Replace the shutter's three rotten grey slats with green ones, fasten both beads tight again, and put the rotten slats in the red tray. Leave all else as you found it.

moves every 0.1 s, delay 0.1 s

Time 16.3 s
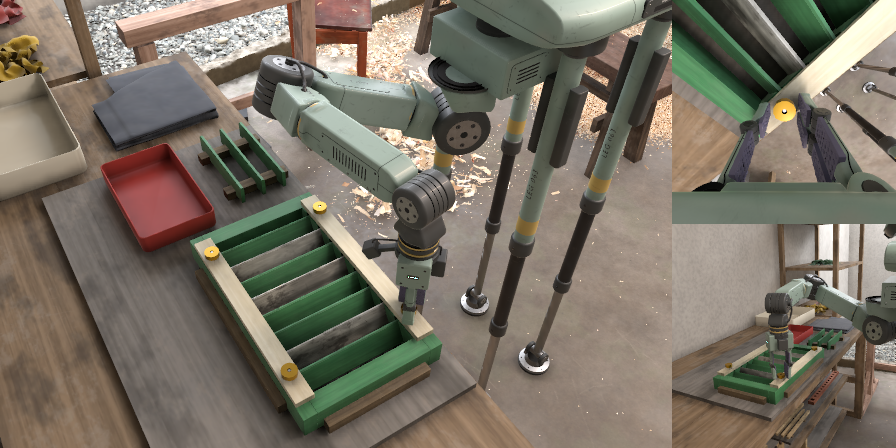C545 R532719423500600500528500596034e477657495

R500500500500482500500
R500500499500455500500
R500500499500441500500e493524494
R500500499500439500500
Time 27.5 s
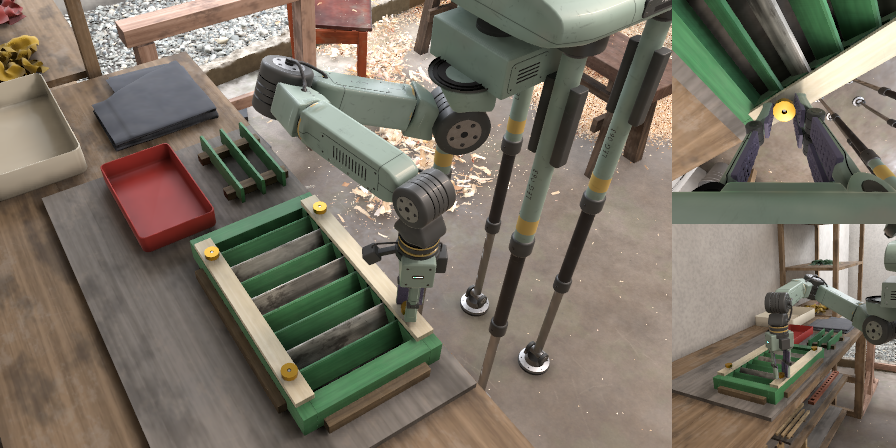C545 R532718423500600500503500600026e477657494

R500500499500440500500
R500500499500439500500e496523493
R500500499500439500500
R500500498500440500500
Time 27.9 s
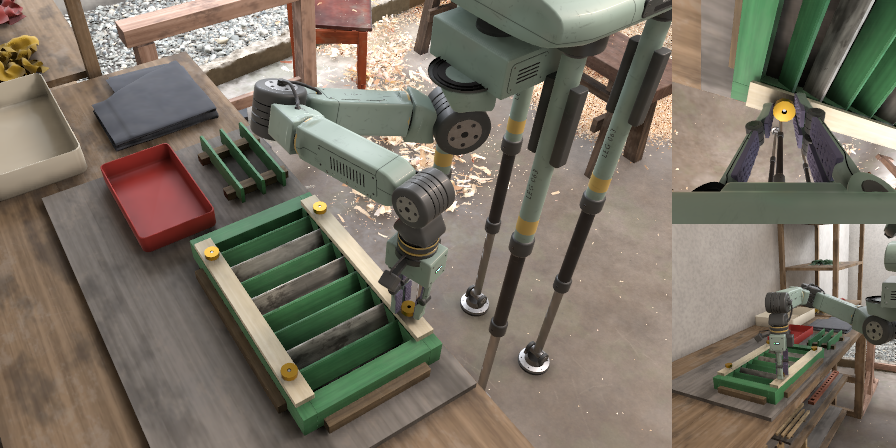C545 R532718423500600500416500555025e474667492

R500500498500440500500e500504497
R500500498499440500500
R501500498499440499500e500497502
R501500498499439499500e501498500
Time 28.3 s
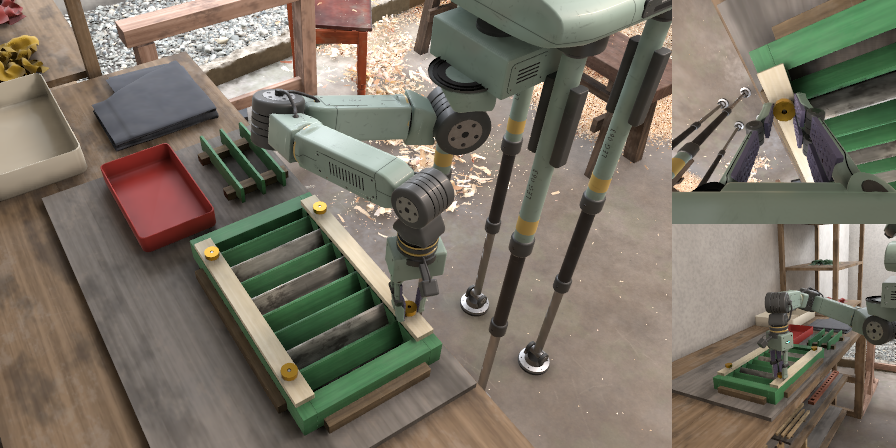C545 R531718423500600500405500469025e474672491

R502500498499439500500
R502500498500439499500e500500499
R502500498500439499500
R502500499500440499500e501494501
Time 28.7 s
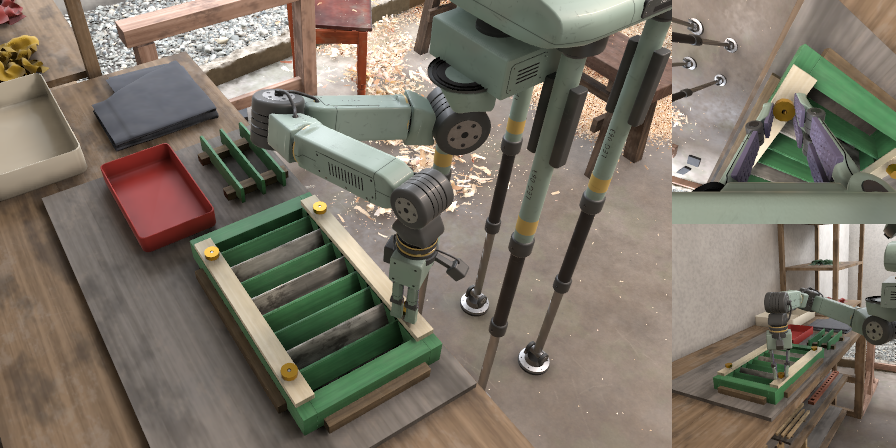C545 R531718423500600501466500406025e474671491

R503500499500440499500
R503500499500440499500e500503498
R503500499500438499500e500499500
R503500500500438499500
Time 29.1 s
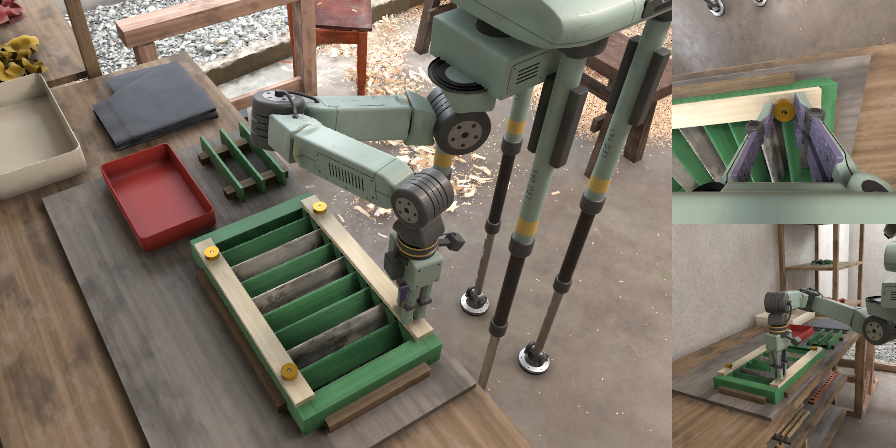C545 R531718423499600500551500414025e474672491

R503500500500438499500e501496500
R502500500501440499500
R502500500501439500500
R502499500500443500500
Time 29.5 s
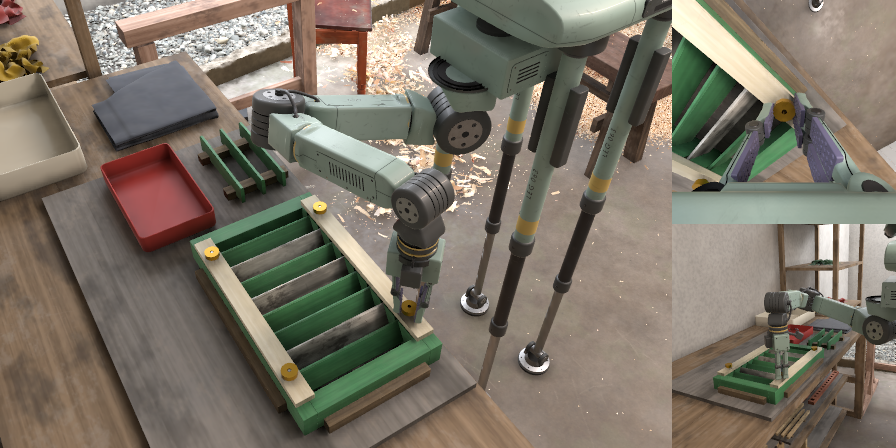C545 R531718422500600500599500487025e474671491

R501498501500465500500
R501496501500487499500
hold
hold
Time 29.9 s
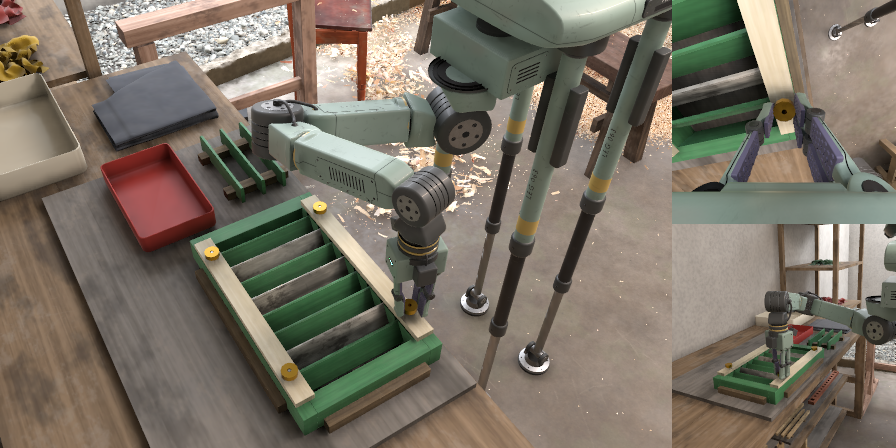C545 R531717423500600500595500530025e473676489

hold
R500495501e502488502
R501490500500502500500e503478504
R501488496500511500500e505474502
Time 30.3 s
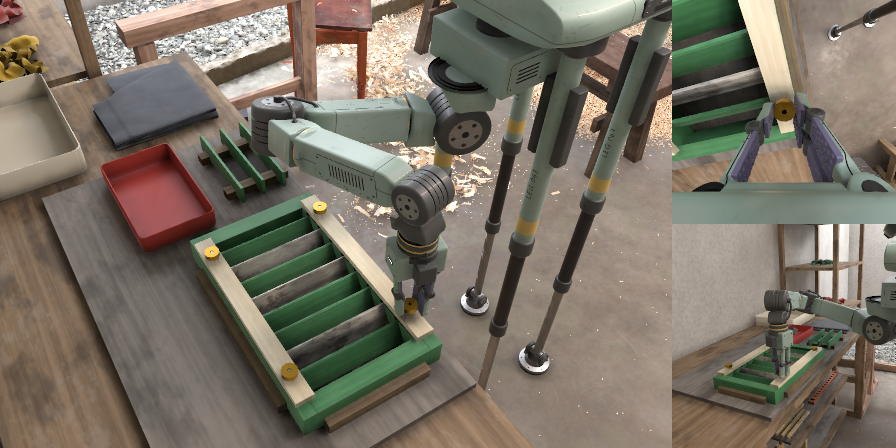C545 R531716423500600500595500530025e473674489

R500490489500522500500e506476498
R499492477500535500500
R500494465500545500500
R501497456500552500500e516488468
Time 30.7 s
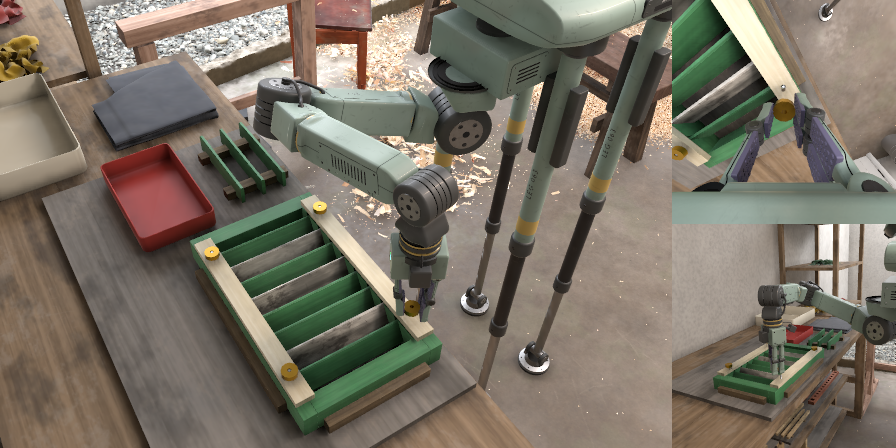C545 R532712418500600500600500500025e476664488

R501500454499553500500e516493468
R500504457499554500500
R500508462499555501500
R500515468500556501500
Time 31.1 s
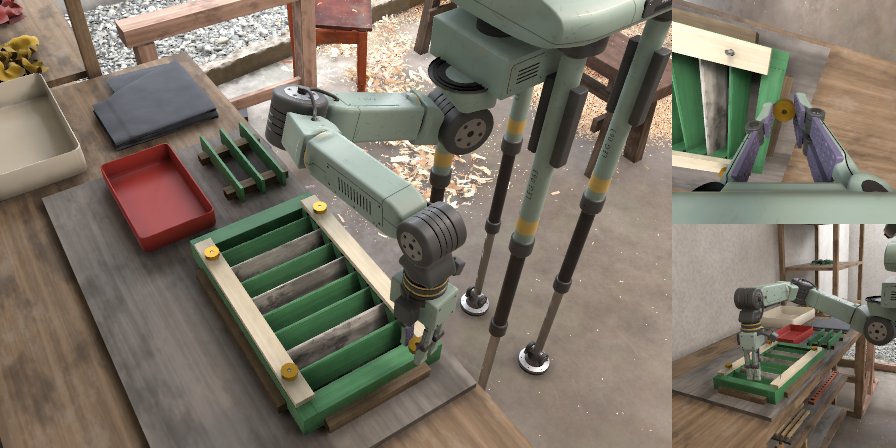C545 R532712397501600501563500423025e483659475

R500521474499556500500
R500527484499553500500
R500531491499552500500
R500531496499541500500
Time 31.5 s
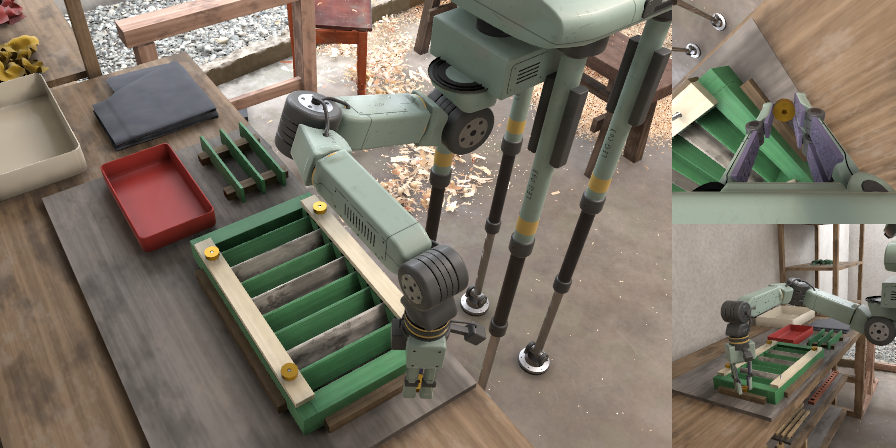C545 R532722387500600501486501401025e489658467

R500528499500527500500
R500522500500514500500
R500515500
R500507500
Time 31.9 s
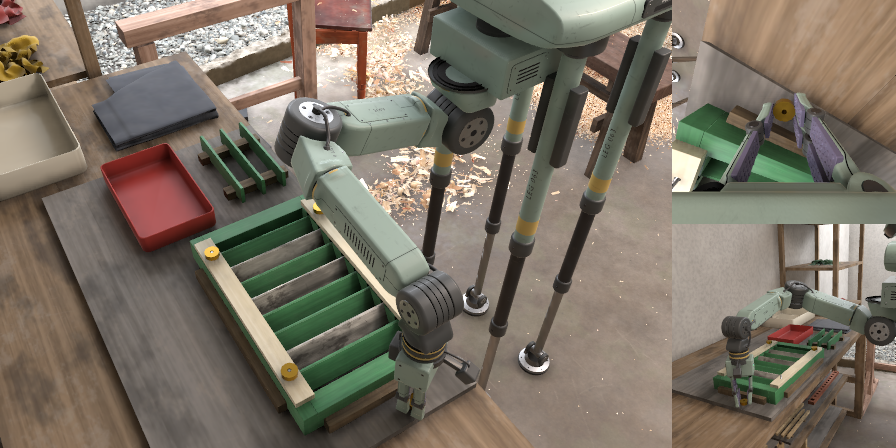C545 R532733387500600500454500411025e489661465

R500502500500500500500
hold
hold
R500501501500500500513
hold
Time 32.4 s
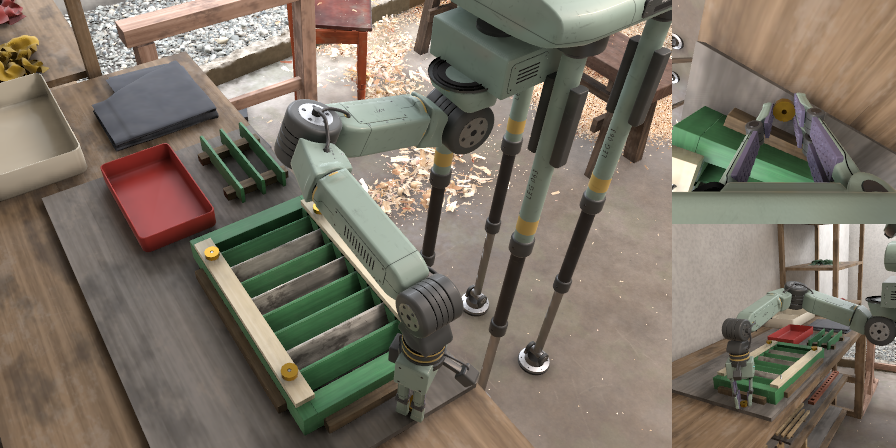C545 R532734387500600500453500412025e488662465

hold
hold
hold
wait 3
R500490499
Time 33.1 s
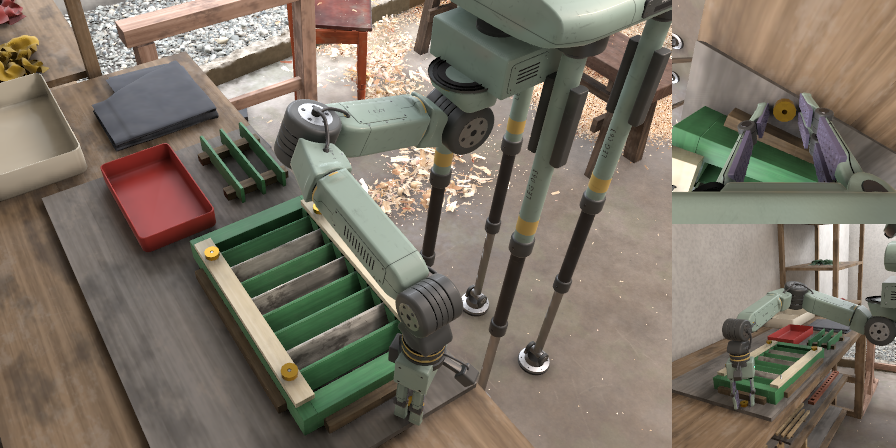C545 R532735387500600500453500412039e488662465

R500480499500502500500
R500479500500512500500e501495502
R499483501500524500500e499500502
R496482500500537500500e499498503
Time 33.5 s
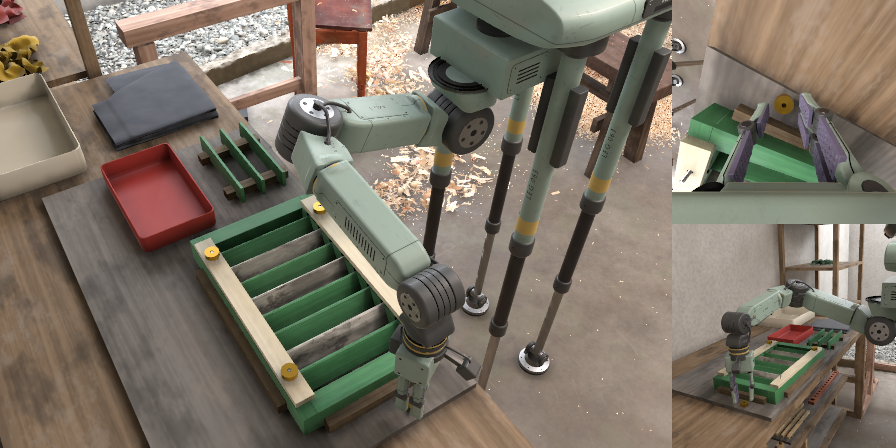C545 R532729387500600500450500413039e489659466

R493480500500546500500e498498503
R490479501500551500500e499494505
R487483502501550500500e497499505
R484486501501551500500e497499506
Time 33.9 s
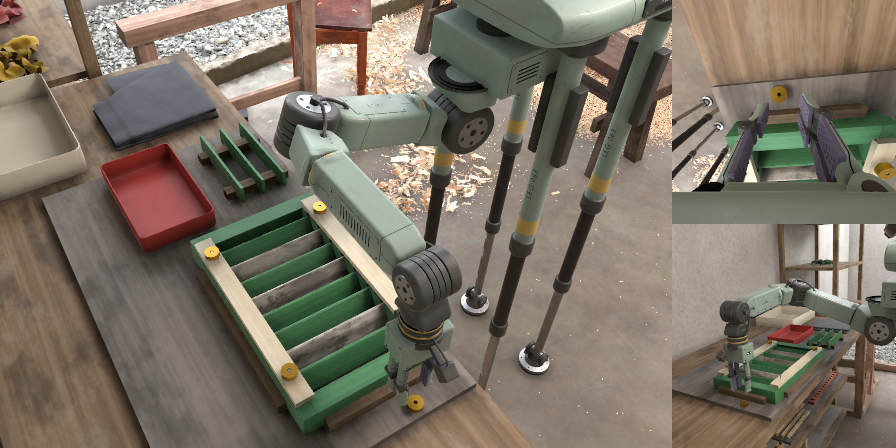C545 R529720387500600500407500464039e488658468

R481488501500552500500e497494509
R478490503500551500500e495498509
R475492503500552500500e494500510
R471495503500552500500e495497511
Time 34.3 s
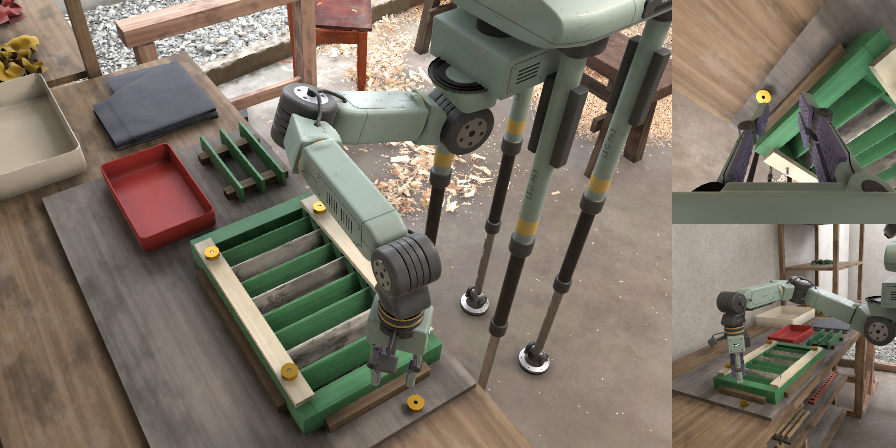C545 R521714388500600500407500538039e486657471

R470497503501551500500e496495511
R467498503500552500500e493503510
R465500503500552500500e494503510
R465501504500551500500e497496509
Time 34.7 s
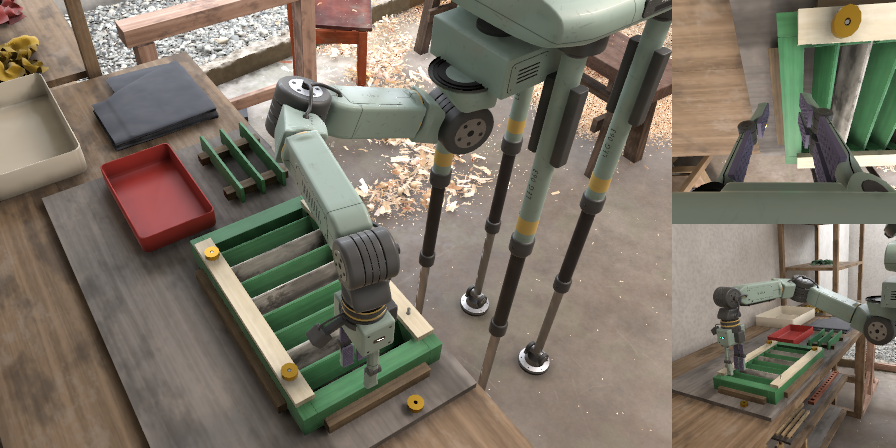C545 R508713389500600500461500592039e484657476

R465500504501552501500e499492510
R466499503500550501500e498496508
R466500503500551500500e494508506
R470501503500544500500e495508505
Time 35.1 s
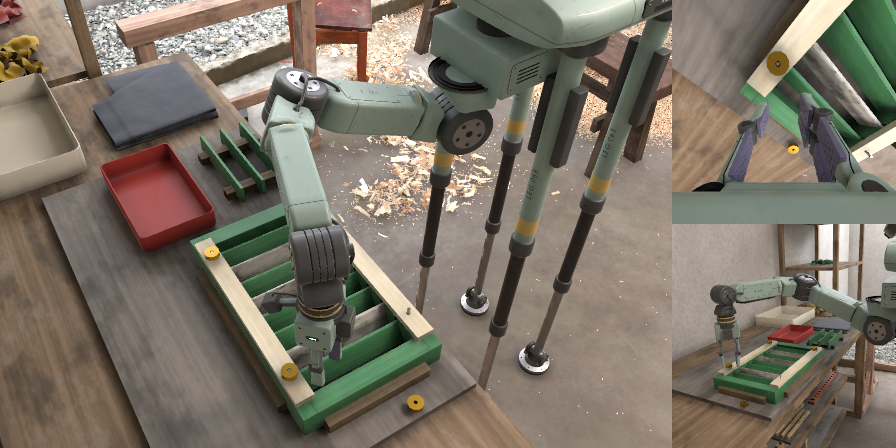C545 R493713390500600500535500594039e482655480

R475500503500536501500
R485500502500526501500
R493501501500515500500
R497502500500506500500
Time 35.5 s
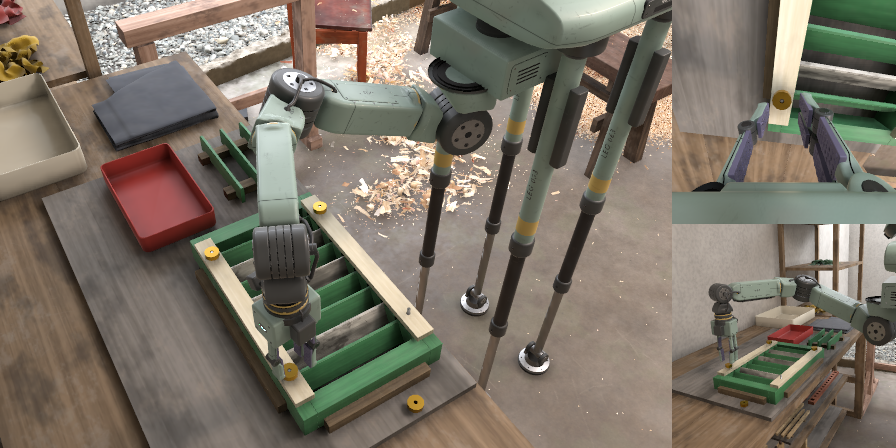C545 R483713391500600500579500562039e481657482

hold
R500500500500500500500
hold
hold
R500505500
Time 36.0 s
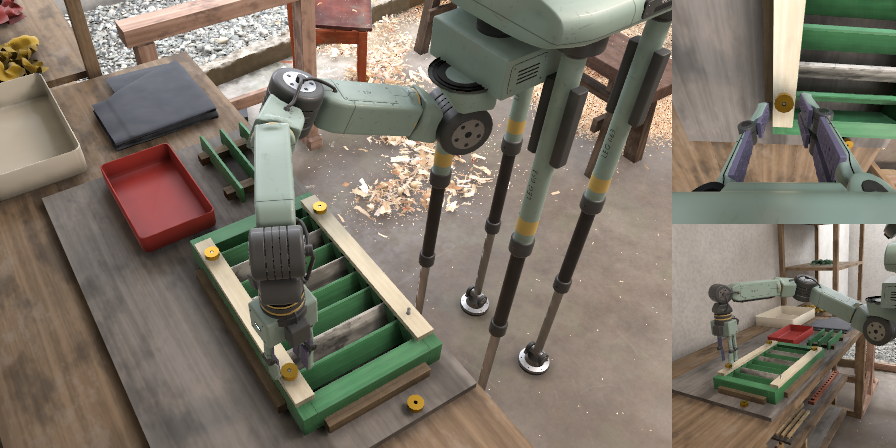C545 R482713391500600500582500557039e481657482

R500511501
R499514501
R499514500500501501462
R500509500500503501500
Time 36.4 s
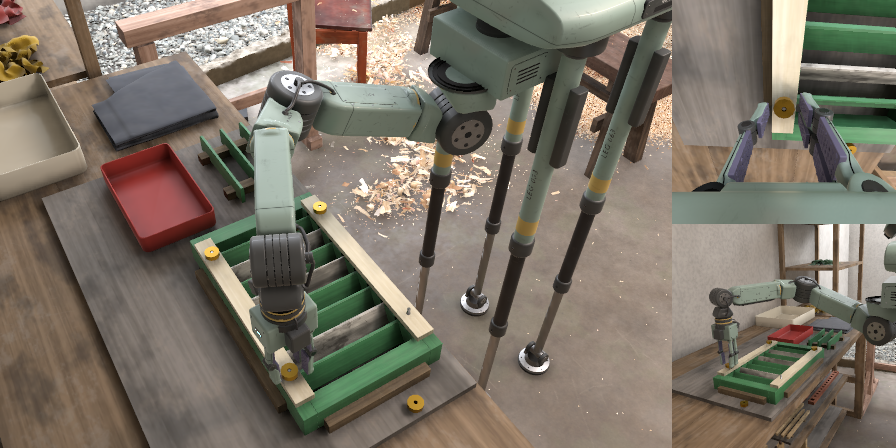C545 R482718392500600500582500557039e480658482

R500503500500501500500
R500499500500479500500
R500500500500454500500
R500500500500442500500
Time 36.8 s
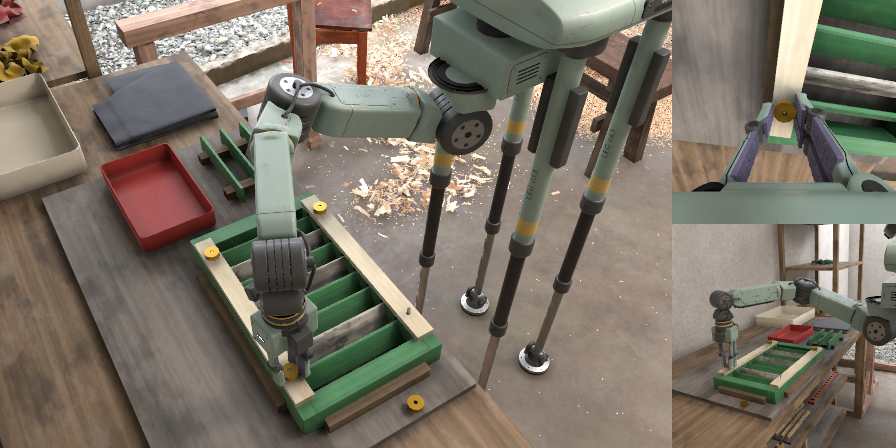C545 R482719392500600500576500565027e480660482

R500500500500439500500
R500500500500439500500
R500500500500439500500
R500500500500440500500
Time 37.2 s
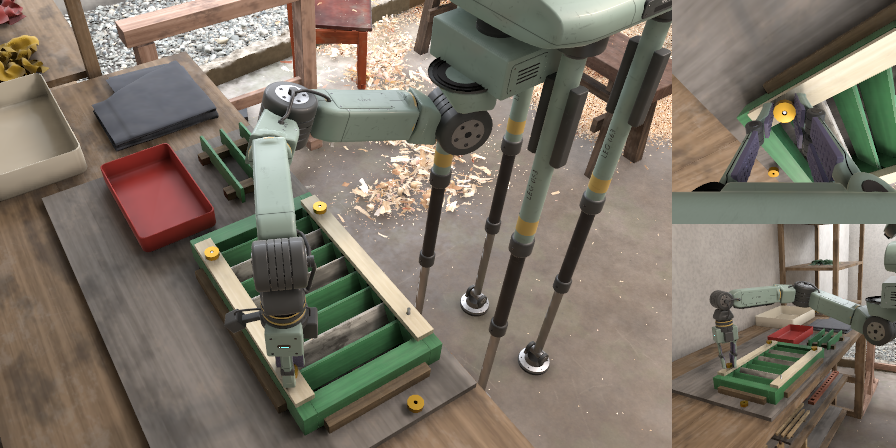C545 R482719392500600500488500599026e479664482

R500500500500438500500
R500500500500438500500
R499500500500440500500
R499500499500440500500
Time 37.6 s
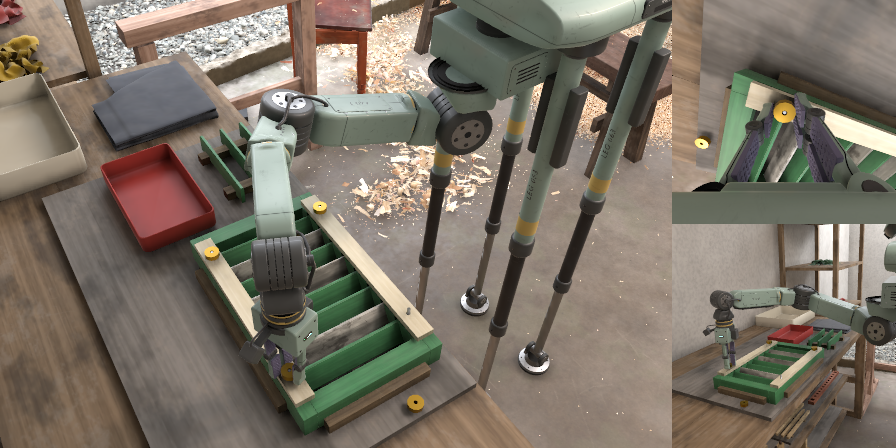C545 R482719392500600499414500552026e478667482

R499500499500439500500
R499500499500440500500
R499500499500441500500
R500500499500440500500
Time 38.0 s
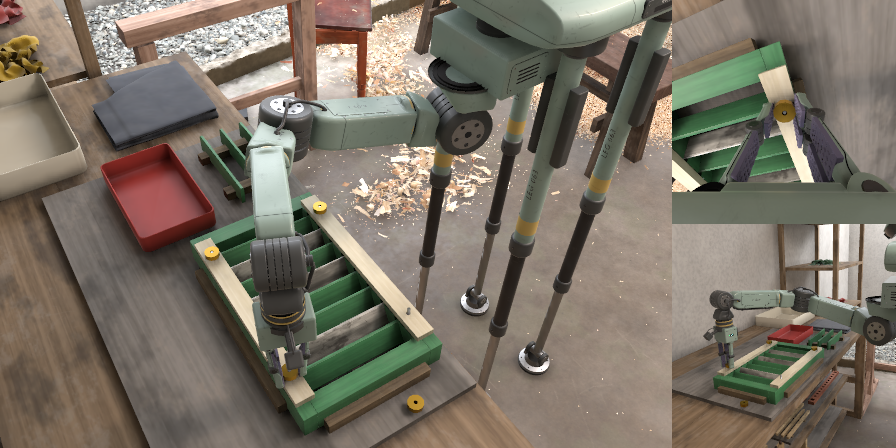C545 R482719392500600500403500476026e477670481

R500500499500438500500
R500500499500439500500
R500500499500438500500
R500500499500440500500
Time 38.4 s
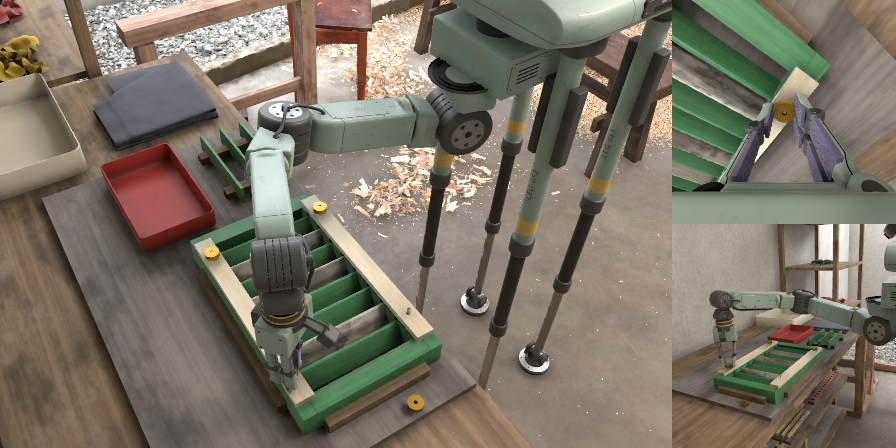C545 R482719392500600500469500405026e477672481

R500500499500439500500
R500500499500440500500
R501500499500439500500
R501500499500440500500e500506496
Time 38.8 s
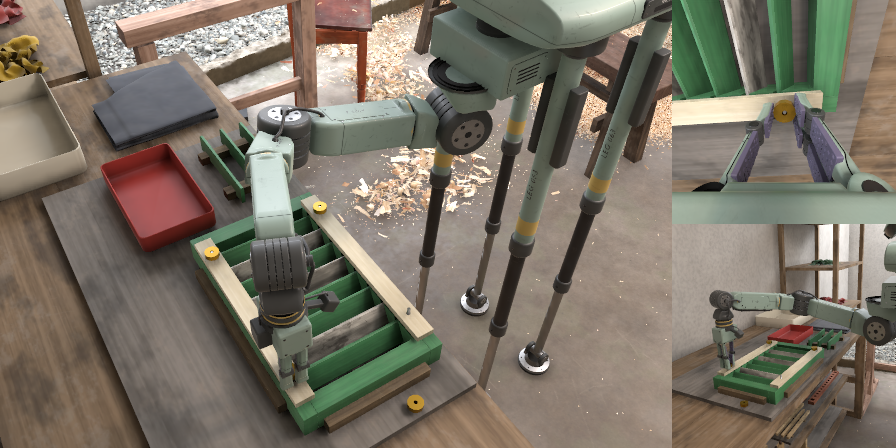C545 R482719392500600500555500417026e477674481

R501500499500443500500
R501500499500465500500
R501500499500488500500
hold
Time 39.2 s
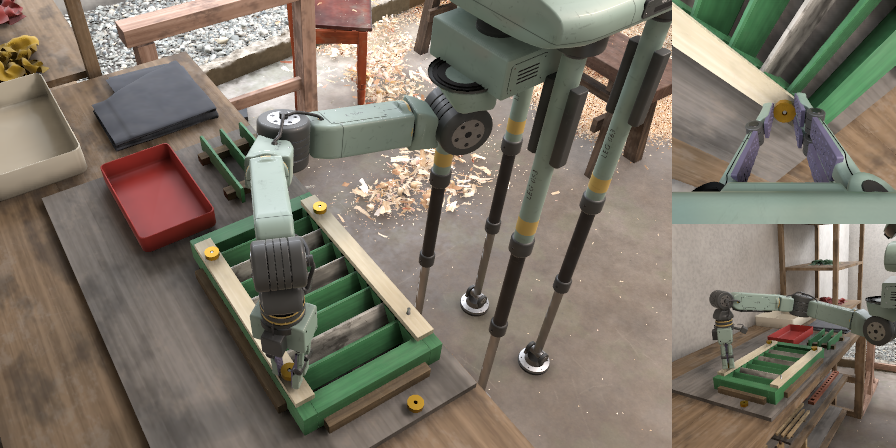C545 R482719392500600500594500467026e477676480

hold
R501500499500525500510
R501500499500549500500
R501500500500559500500
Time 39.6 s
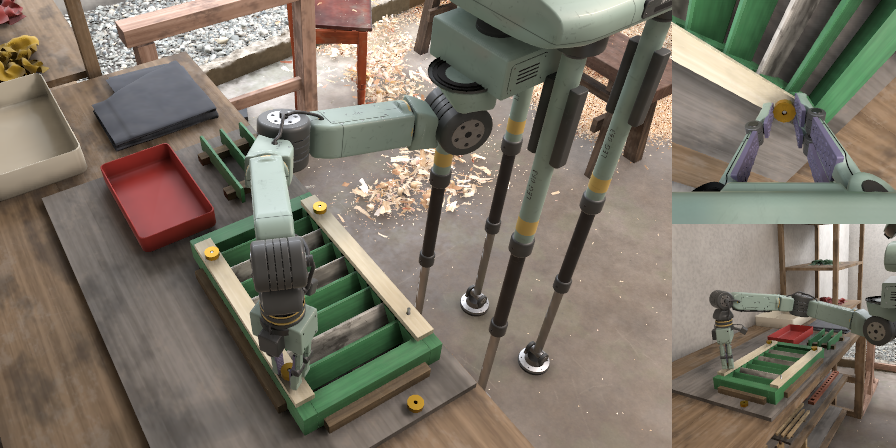C545 R482719392500600500589500455027e477675480

R500500500500561500500
R499500500500561500500
R500500500500560500500
R500499500500560500500e500499501
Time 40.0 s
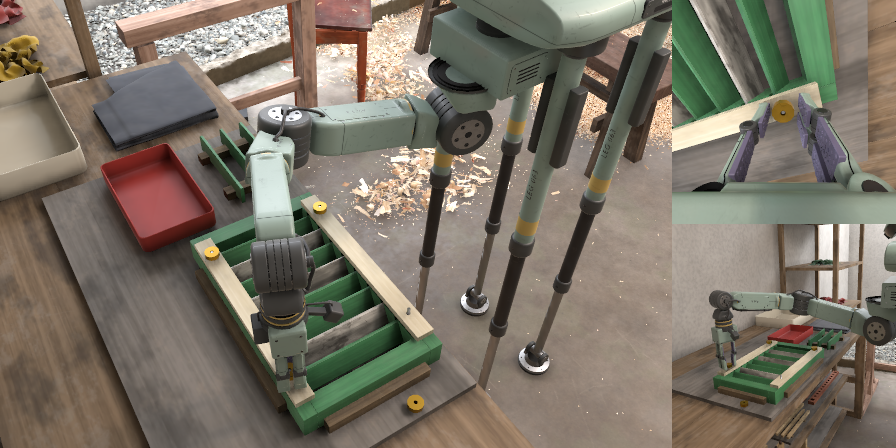C545 R482719392500600500511500401036e477673480

R500499500500560500500
R500500500500559500500
R500500500500560500500
R500500500500559500500
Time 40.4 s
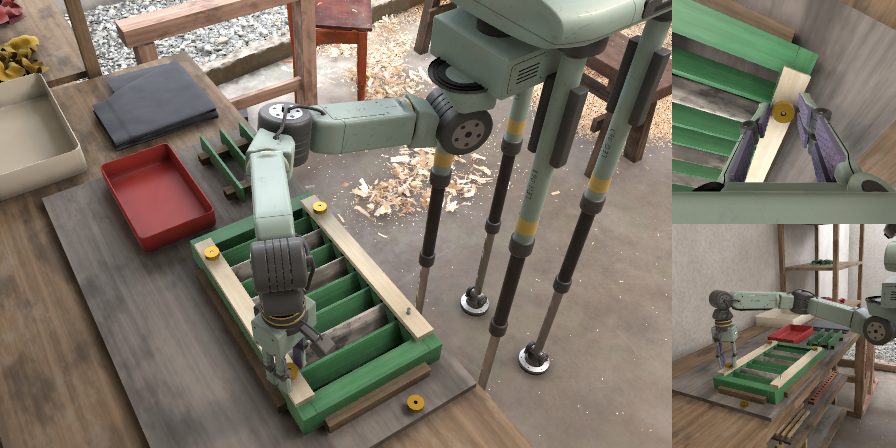C545 R482719392500600500430500429036e477672480

R500500500499559500500
R500500500499559500500
R500500501500560500500
R500500500500561500500
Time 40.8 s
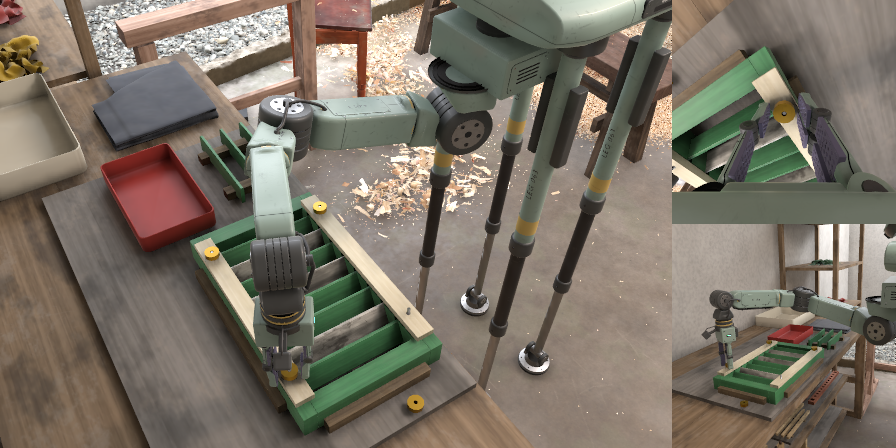C545 R482719392500600500400500510036e477670481

R500500500500559500500
R500500500500559500500
R500500500500561500500
R500500500500559500500
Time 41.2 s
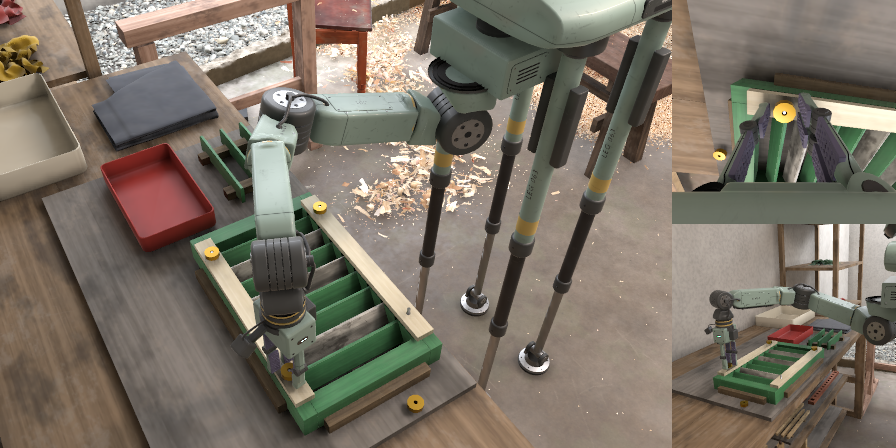C545 R482719392500600500445500583036e478666482

R500500500500559500500e501496501
R500499500500560500500
R500500500500560500500
R500500500500559500500
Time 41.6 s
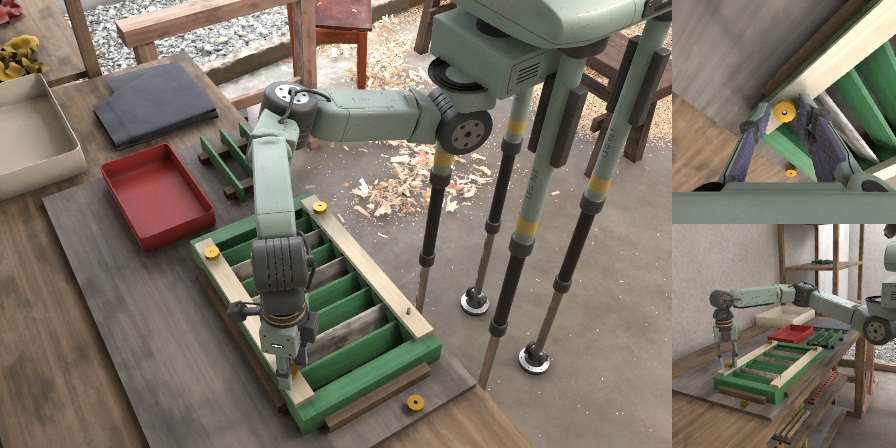C545 R482719392500600500530500595036e479663482

R500500500500556500465
R500500500500538500500
R500500500
R499500500500482500500
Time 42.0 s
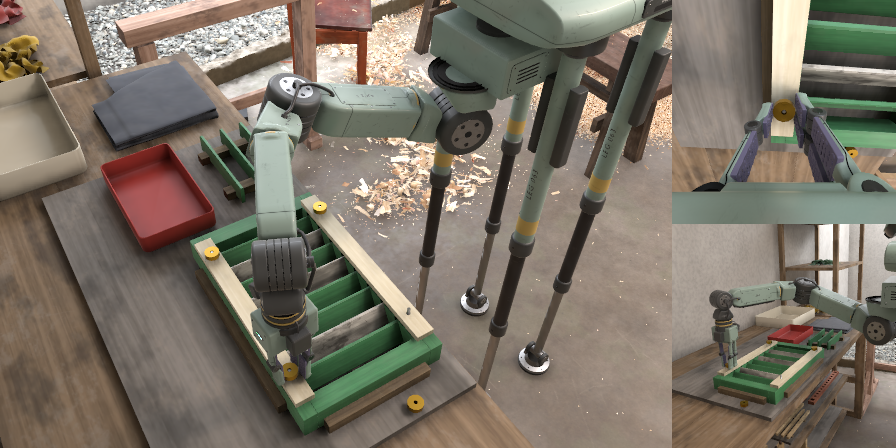C545 R482719392500600500583500556026e480660482

R500500500500455500500
R500500500500442500500
R499500500500440500500
R499500500500439500500
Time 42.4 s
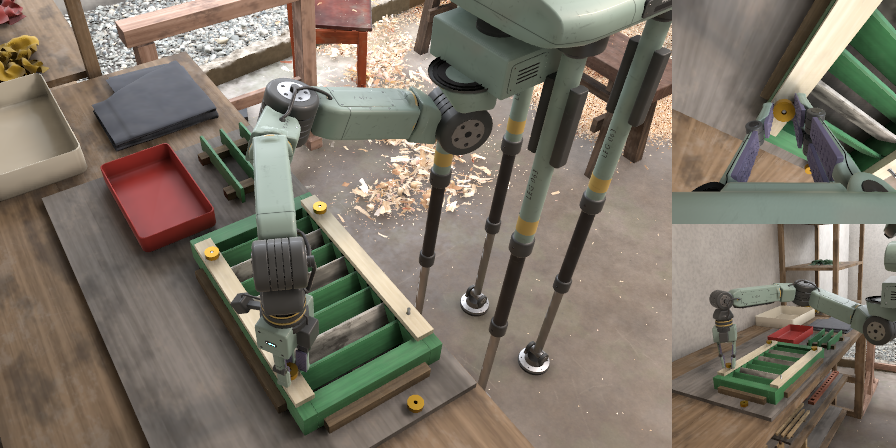C545 R482719392500600500532500595026e479662482

R499500500500440500500
R499500499500439500500
R499500499500438500500
R499500499500440500500
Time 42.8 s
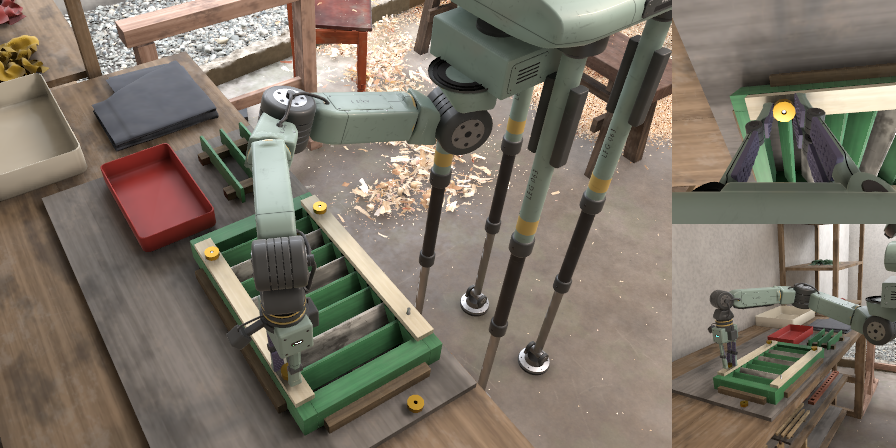C545 R482719392500600500445500584025e478666482

R499500499500440500500
R499500499500439500500
R500500498500438500500
R500500498500440500500
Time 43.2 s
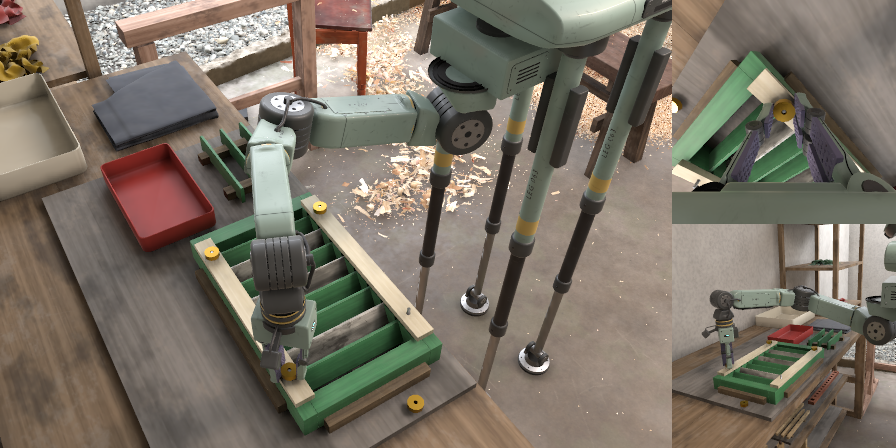C545 R482719392500600500400500509025e477669482

R500500498500440500500
R500500498500440500500
R500500498500440499500
R501500498500439499500
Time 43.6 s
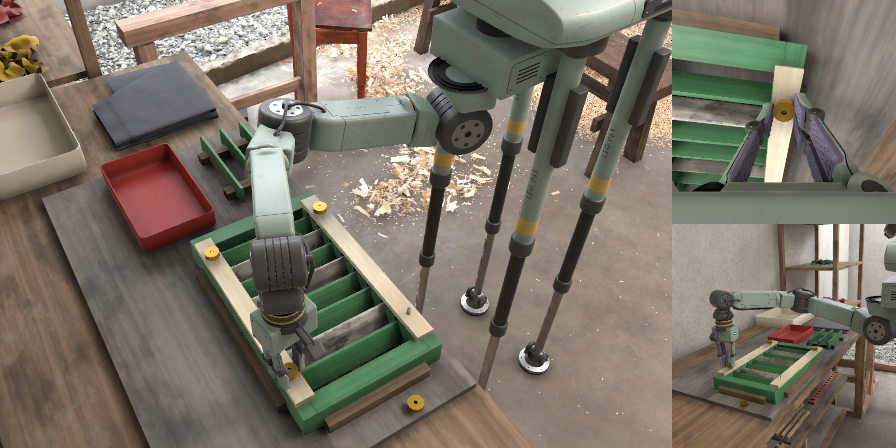C545 R482719392500600500423500437025e477671481

R501500499500440499500
R501500499500439499500
R501500499500439499500
R501500499500438500500e500507496
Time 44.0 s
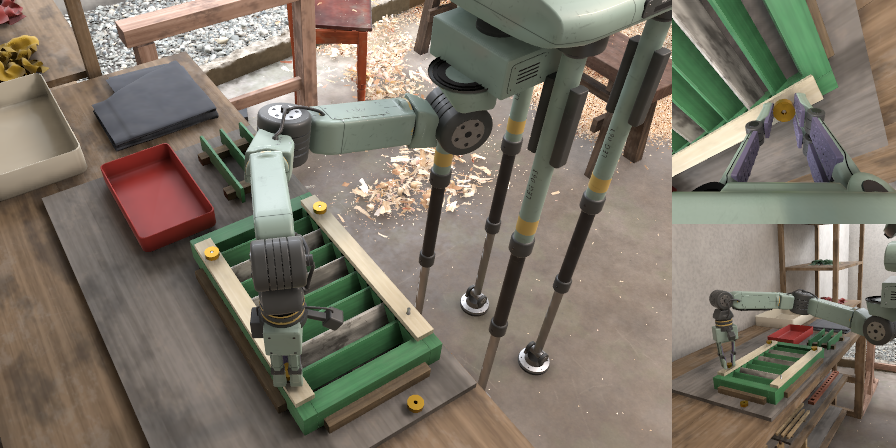C545 R481719392500600500513500401025e477673481

R501500499500439500500
R501500500500440500500
R501500500500443500500
R501500500501464500500
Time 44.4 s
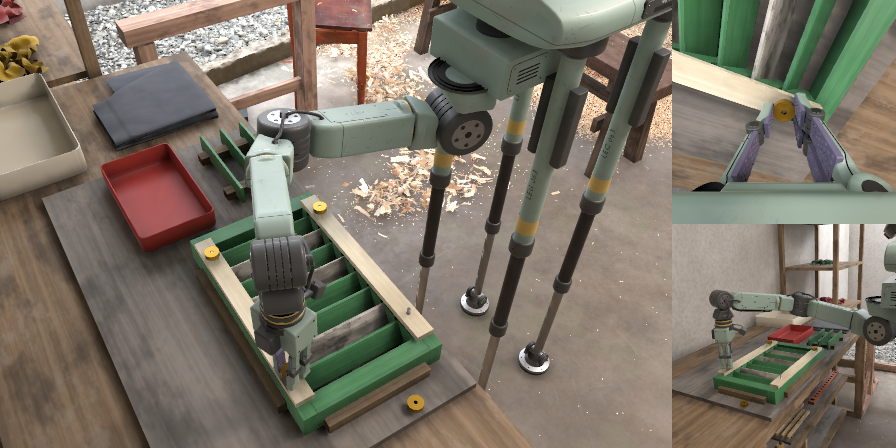C545 R482719392500600500585500448025e477675480

R501500500501486500500
hold
R501500500500500500500
hold
R500500500500505500510
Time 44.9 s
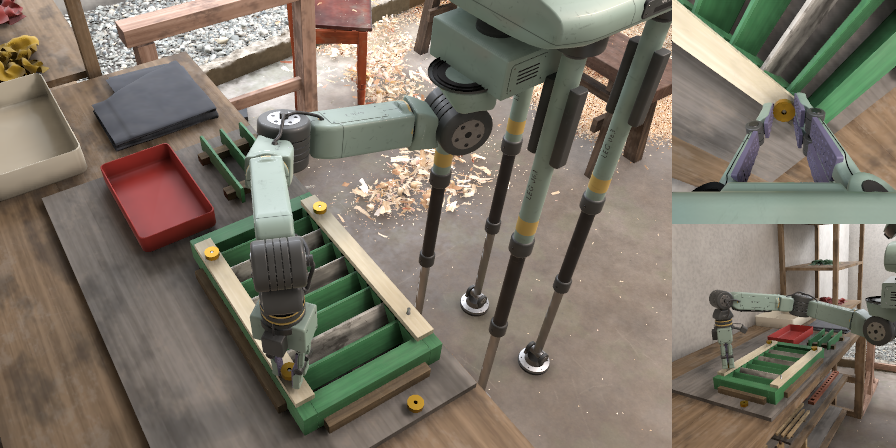C545 R482719392500600500595500468025e477676480

R500500500500525500500
R500500500500547500500
R500500500500557500500
R500500500500559500500
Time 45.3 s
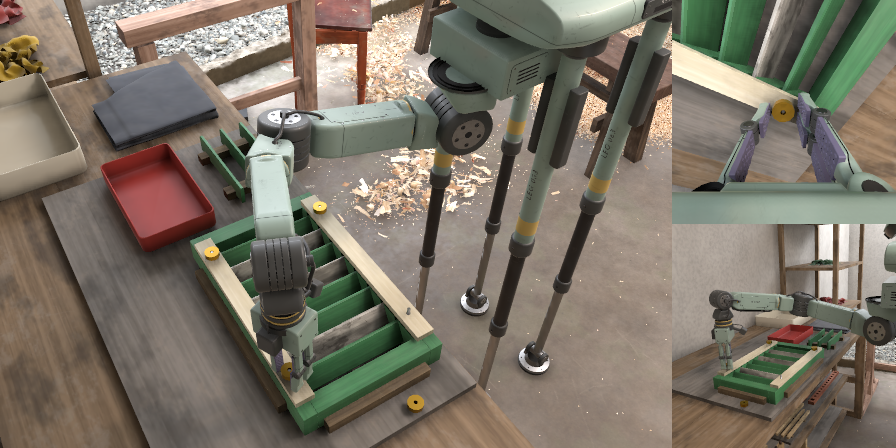C545 R482719392500600500577500437036e477675480

R500499500500561500500e500499500
R500500500500561500500
R500500500500559500500
R500500500500560500500
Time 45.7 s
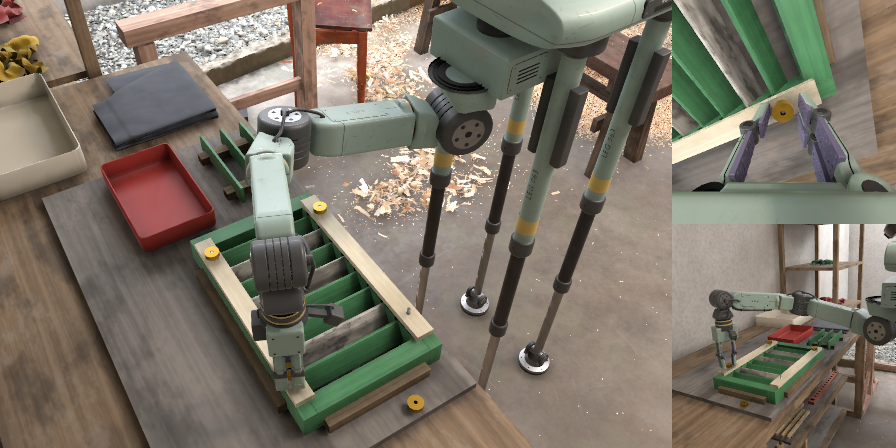C545 R482719392500600500500500400036e477674480

R500500500500560500500
R500500500500560500500
R500500501500559500500
R500500501500559500500
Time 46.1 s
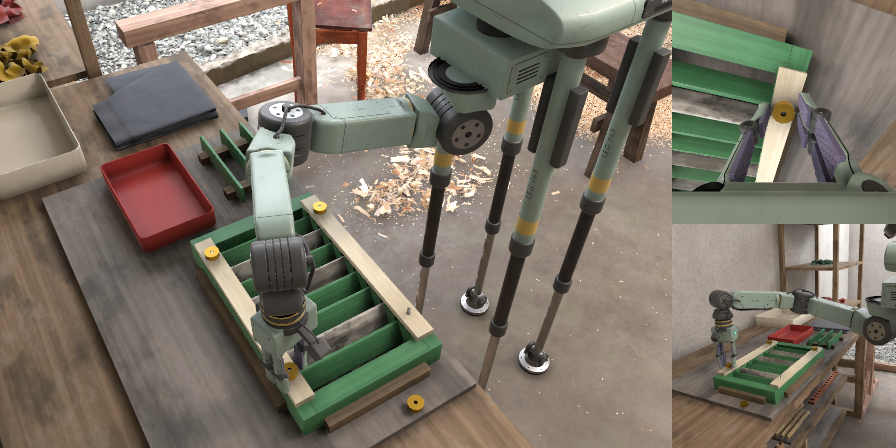C545 R482719392500600500422500437036e477671481

R500500500499560500500
R499500500500560500500
R500500500500559500500
R500499499500560500500
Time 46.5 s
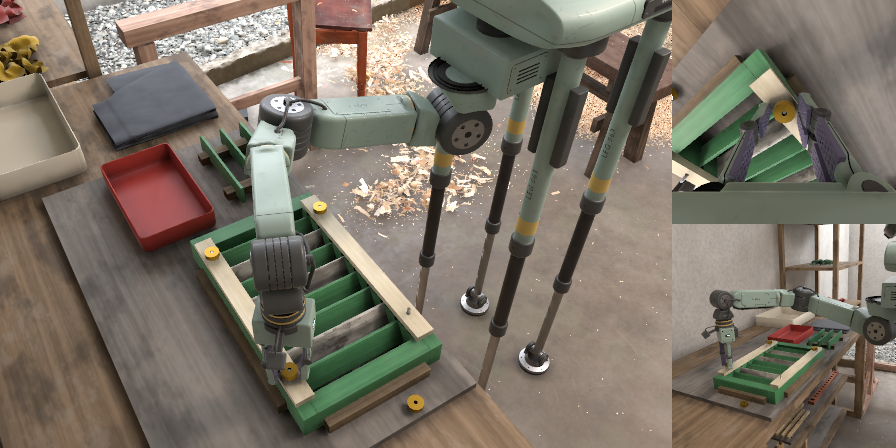C545 R482719392500600500402500521036e477669482

R500500500500559500500e501495500
R500500500500559500500
R500500500500560500500
R500500500500559500500
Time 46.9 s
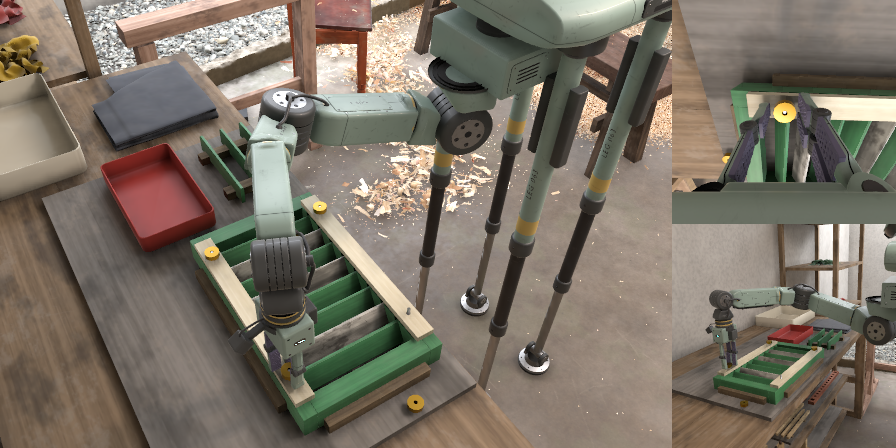C545 R482719392500600500454500589036e478666482

R500500500500561500500
R500499500500561500500
R500500500500559500500e502493500
R500500500500557500465
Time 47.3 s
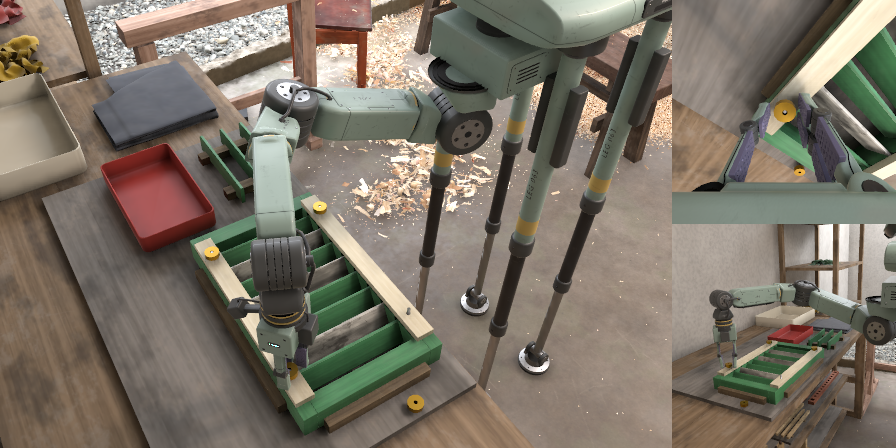C545 R482719392500600500540500592036e479662482

R500500500500539500500
hold
R500500500500482500500
R500500500500454500500
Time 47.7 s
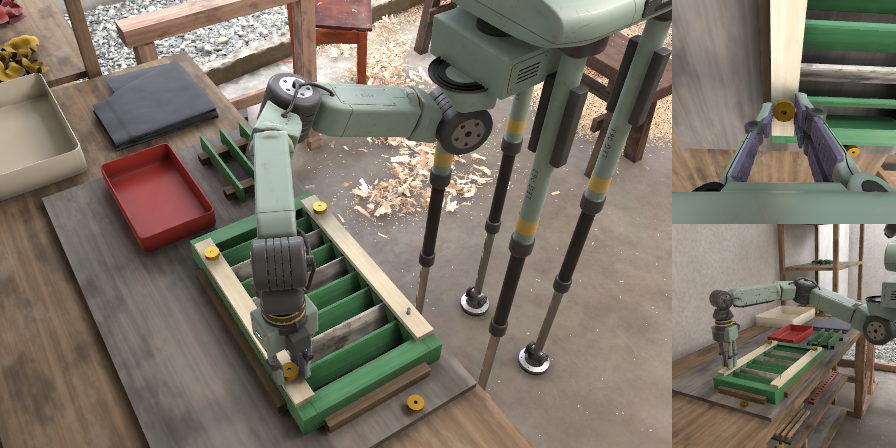C545 R482719392500600500583500556027e480660482

R500500500500441500500
R499500500500439500500
R499500500500440500500
R499500499500439500500
